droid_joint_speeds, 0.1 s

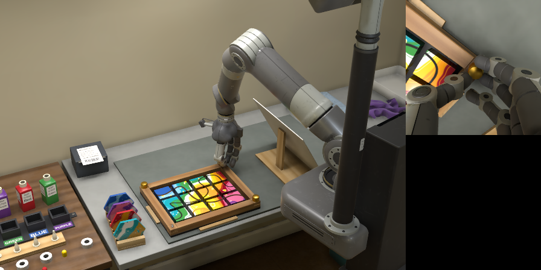R joints -16 54 -28 96 25 47 22, 634 -48 64, 0 0 -100, 41 -91 0, 10, tips 0 -14 174, 30 10 178, 0 19 178, -30 -1 173. Torso joints 837. Base. Camera -825 1214 1363, 67 -53 -52, -63 -78 -1

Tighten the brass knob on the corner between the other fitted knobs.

[-0.25, 0.10, -0.30, 0.02, 0.28, 0.15, 0.99, 1.00, 0.000, 0.000, 0.000, 0.000, 0.000, 0.000, 0.000, 0.000, 0.000, 0.000, 0.000, 0.000, -0.001, 0.000, 0.000, 0.00]
